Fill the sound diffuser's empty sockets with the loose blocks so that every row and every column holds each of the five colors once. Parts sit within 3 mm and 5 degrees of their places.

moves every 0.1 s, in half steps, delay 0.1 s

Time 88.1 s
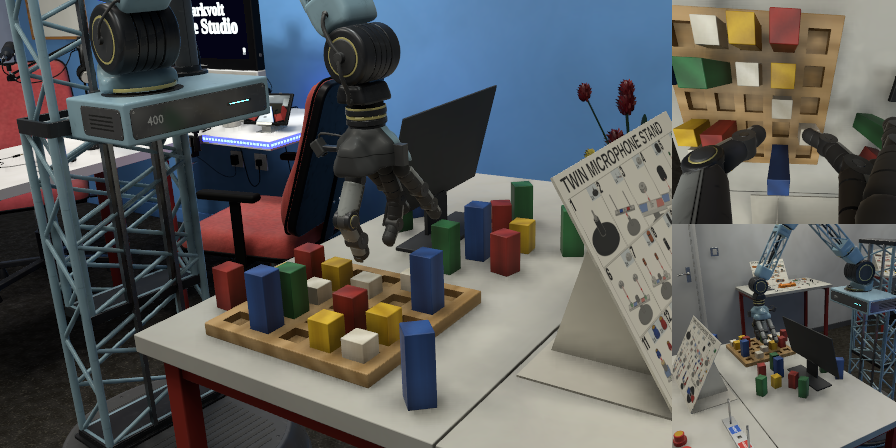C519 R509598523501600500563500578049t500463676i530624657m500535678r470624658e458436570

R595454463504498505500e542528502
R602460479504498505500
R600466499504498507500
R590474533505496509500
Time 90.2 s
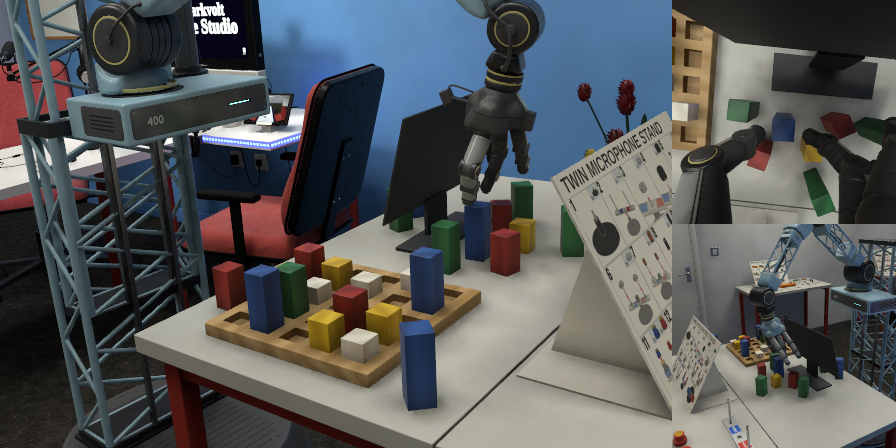C519 R555596569480597513556500583049t500463676i530624657m500535678r470625657e488450589

R498498499
hold
hold
hold
R499514498
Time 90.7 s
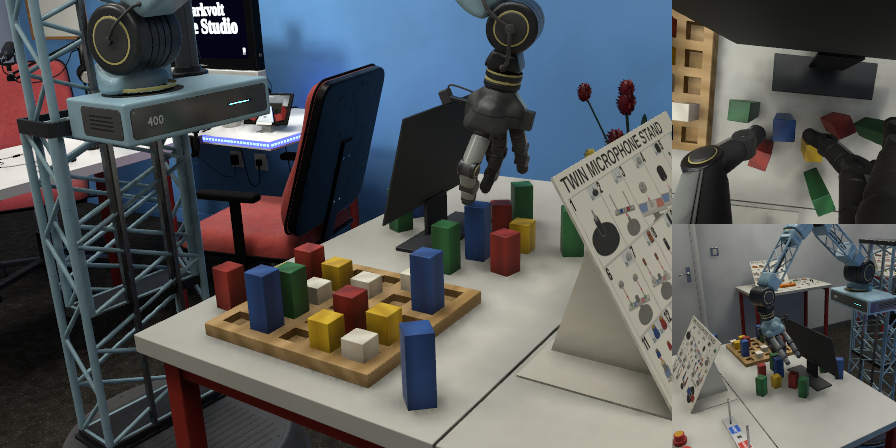C519 R555596569480597513556500583049t500463676i530624657m500535678r470625657e488450589

R499530498t500501500m500498500
R499536498501502502500t500504500m500495500
R500528500
R500516500t500504500m500495500
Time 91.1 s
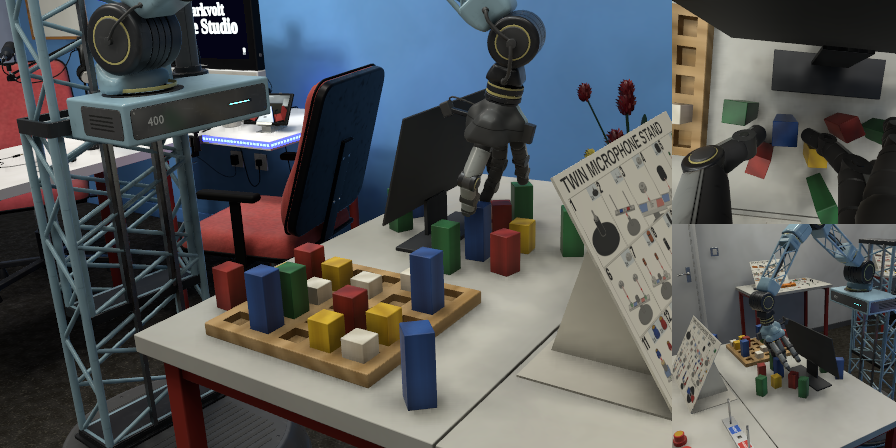C519 R555601568479597514557500582045t500465676i530624657m500533678r470625657e490453588

R498510501t500504500m500495500
Rt500504500m500495500
Rt500504500m500495500
Rt500504500m500495500
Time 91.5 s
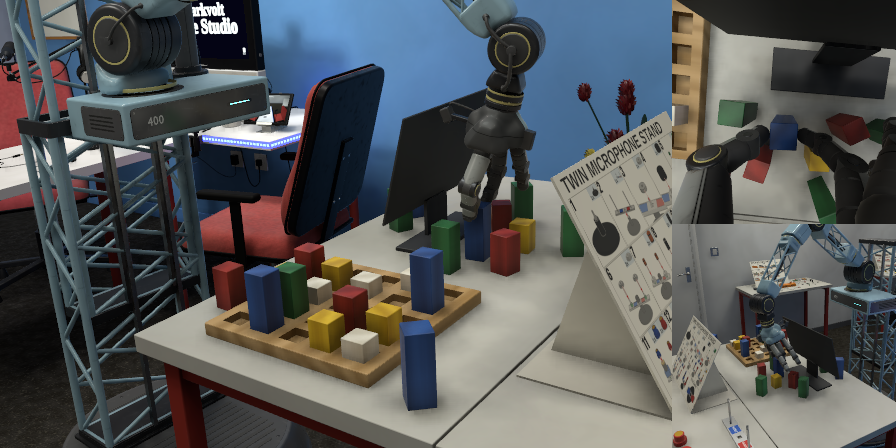C519 R554603568479597514557500582035t500469676i530624657m500527678r470625657e491454587

R500496500t500500501m500499499
R500480500t500508498i500497503m500486496r500497503
R499458498500502500500t500516494i500493506m500474489r500493506
R495430491502510499500t500523491m500466485r500493506
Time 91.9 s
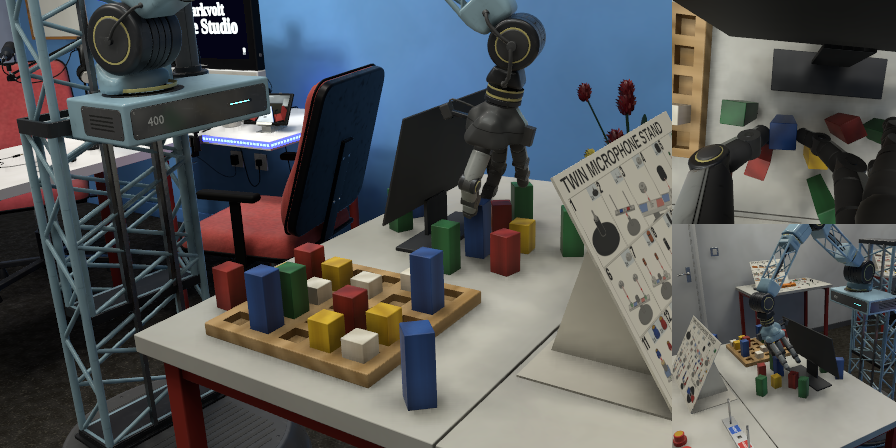C519 R554601568479597514557500582032t500470676i530623658m500525678r470624658e491453587

R492410480502516499500i500492506m500468486r500492506
R484402463502524499500t500523492i500492506m500467486r500492506
R478408448502530501500t500522492i500492506r500492506
R469424432504534501500i500492505r500492505
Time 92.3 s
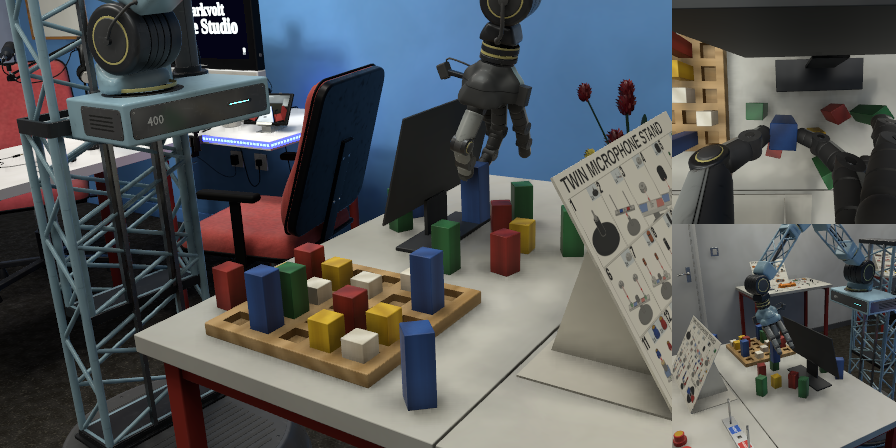C519 R552582563483597517568499573029t500472675i530613666m500524677r470614665e482444588

R460440424504536501500i500492505m500466485r500492505
R452458427504538501500i500492505r500492505e464480478
R450472432504538501500i500492505r500492505
R448486439504538499500i500493504r500492504
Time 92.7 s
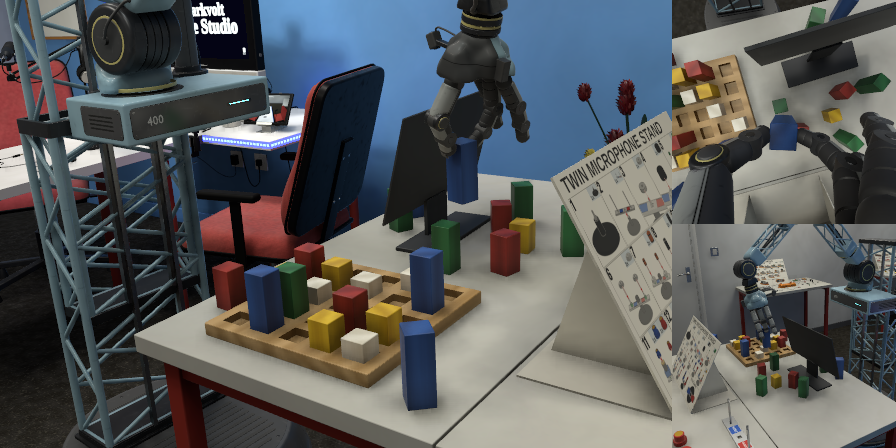C519 R544570548488596524585497552029t500472675i530604672m500524677r470605672e473438583

R445494444504538499500
R440500455504538499500
R438508467504538499500r500496502
R434514476502536499500
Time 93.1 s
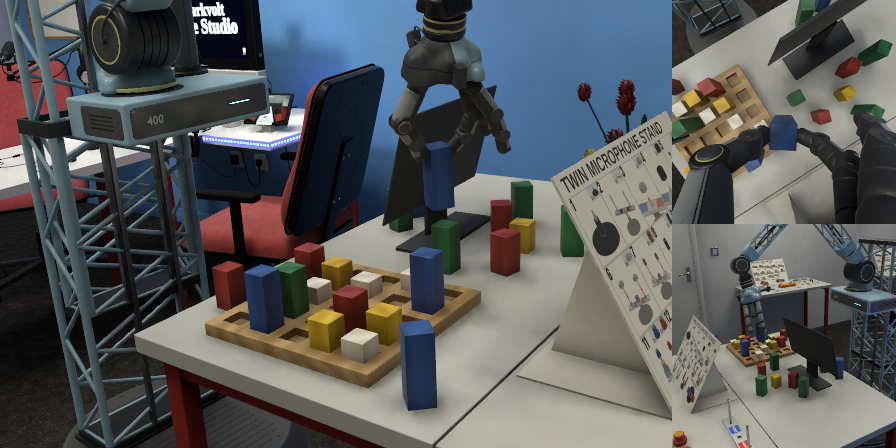C519 R532569537497596529597495526029t500472675i530599675m500524677r470598675e465434578

R433518485502536499500
R430524498503538497500
R430526509503538497500
R427530520501538498500
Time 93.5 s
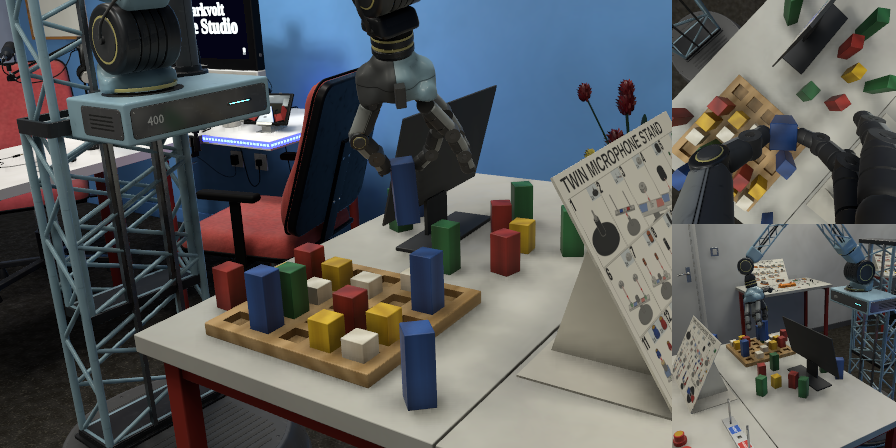C519 R517574534507595531600494497029t500472675i530599675m500524677r470595677e456430577

R427534529501538498500e466476512
R426540539501538498500
R427542543501536498500
R430544551501536498500
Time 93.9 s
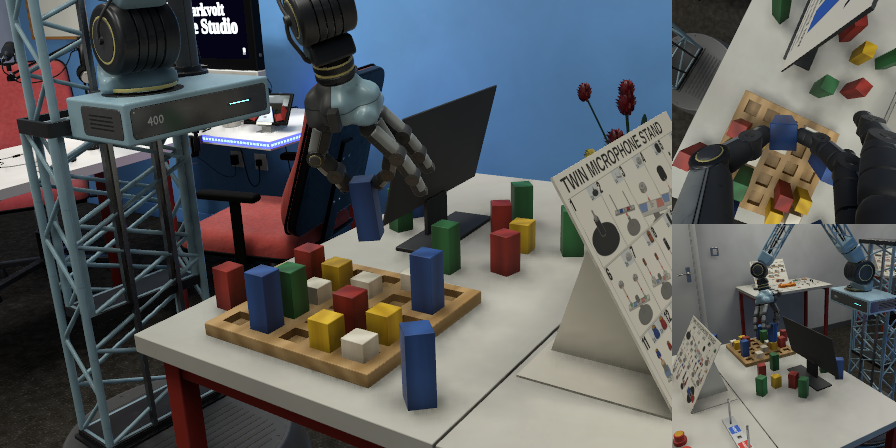C519 R502582541517594528595492469029t500472675i530599675m500524677r470595677e448425578

R433544554501538498500
R442544551501534498500
R456540541501530498500
R474532525501522498500
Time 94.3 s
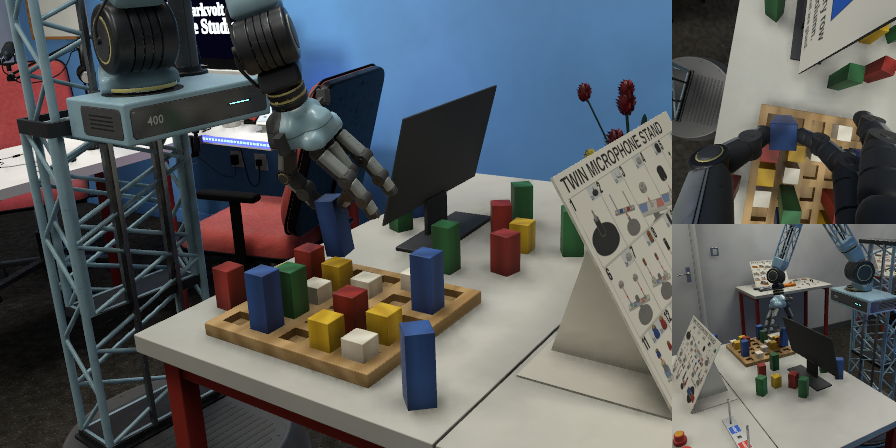C519 R489592552526594523583490445029t500472675i530599675m500524677r470594677e441422577

R487520512500514500500
R497510503500508500500
hold
hold
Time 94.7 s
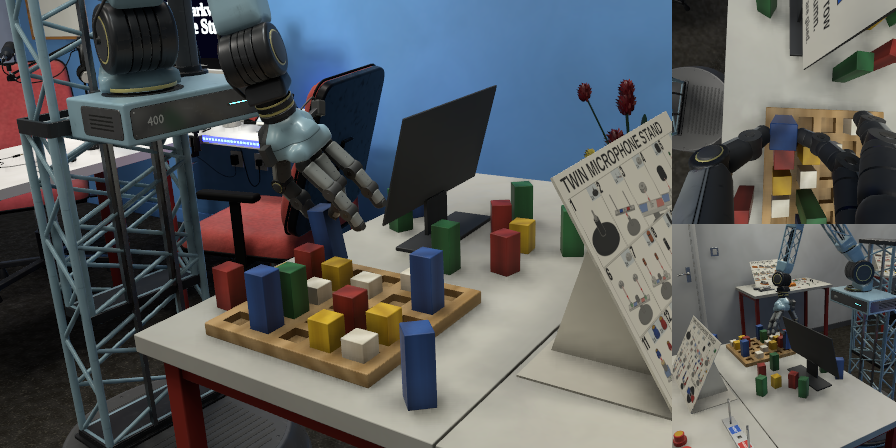C519 R486596554529594520577490437029t500472675i530599675m500524677r470594677e438423573

hold
R501506498500498500500
R500512494502498501500
R498512494
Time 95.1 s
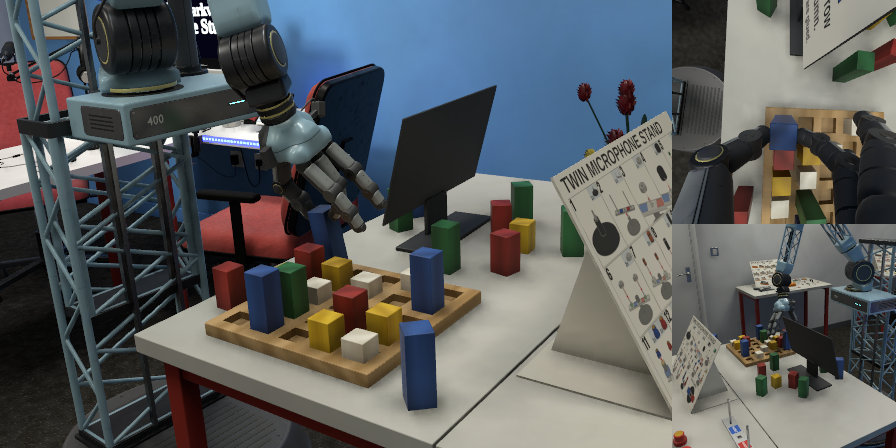C519 R486597554529594521577490437029t500472675i530599675m500524677r470594677e438424573

R497506497
R494502500
R492502500
R500504500500500506500
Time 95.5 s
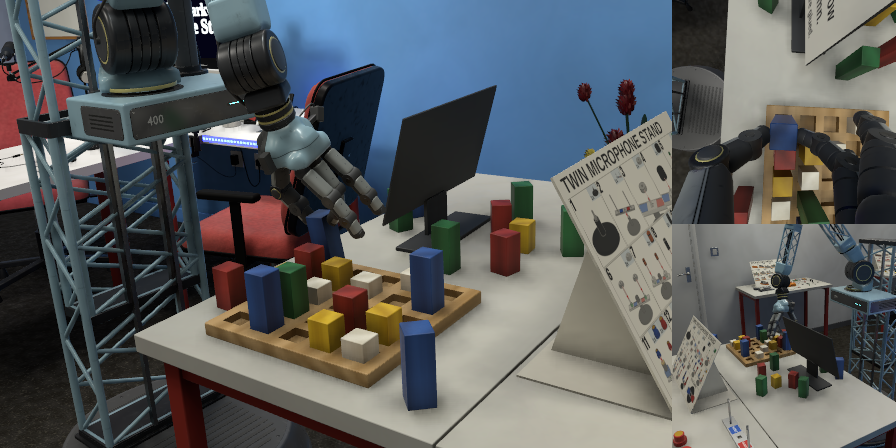C519 R485598553528593522577491437029t500472675i530599675m500524677r470594677e439425571

R509504501498500513500
R518508503496500516500
R518510503498500515500
R515510502500500513500
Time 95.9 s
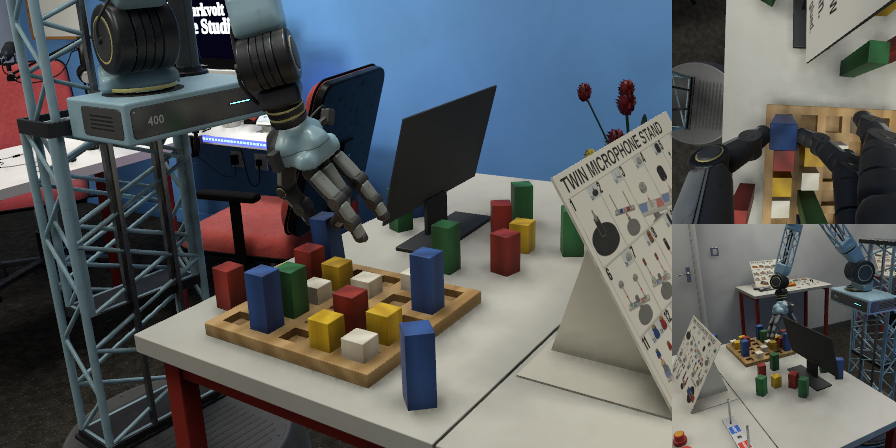C519 R487599553521596520578497437029t500472675i530599675m500524677r470594677e445426574

R513510500499498511500
R507506502498498507500
hold
hold
